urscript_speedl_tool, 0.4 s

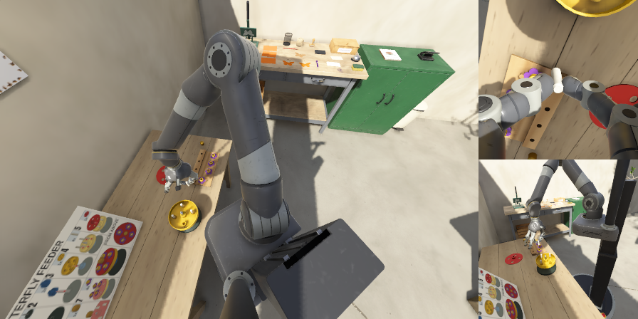R -273 759 342, 0 100 1, -98 0 -17, 5, tips 0 -16 175, 30 99 175, 0 12 177, -30 97 175. Base. Camera 943, 0 85 53, 100 0 0

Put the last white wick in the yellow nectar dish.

speedl(in_tool([0.234, 0.050, -0.042, -0.01, 0.00, -0.02]), a=5)
rq_move(255)
set_thumb([0.000, 0.000, 0.000])
set_index([0.000, 0.000, 0.000])
set_middle([0.000, 0.000, 0.000])
set_ring([0.000, 0.000, 0.000])
set_base([0.000, 0.000, 0.000])
